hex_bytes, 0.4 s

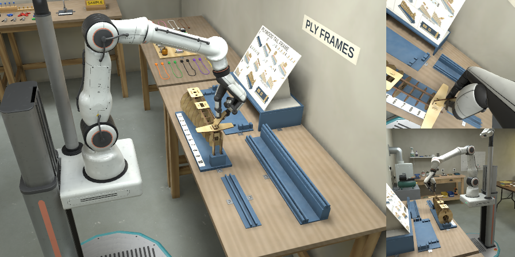R 114 818 1298, -33 94 -10, 93 34 16, 0, tips 21 56 176, 23 75 178, 9 64 89, -15 61 80, -31 59 72. Base. Camera 1051, 0 56 83, 100 0 0

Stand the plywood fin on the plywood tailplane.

80981783E800800800FFF800800800800800800800800800800800800800800800800800800
